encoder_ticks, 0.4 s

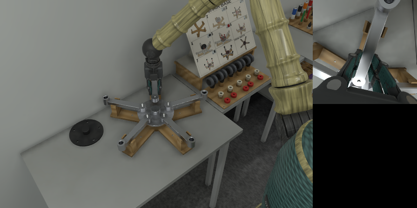R joints 163 35 -24 110 -35 -42 79, 566 -614 97, 1 -1 -100, -100 -4 -1, 29. Torso joints 532. Camera 502 416 1033, 4 -70 -71, -100 -1 -4
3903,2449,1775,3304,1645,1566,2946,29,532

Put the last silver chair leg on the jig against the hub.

3885,2451,1774,3307,1643,1587,2948,19,533
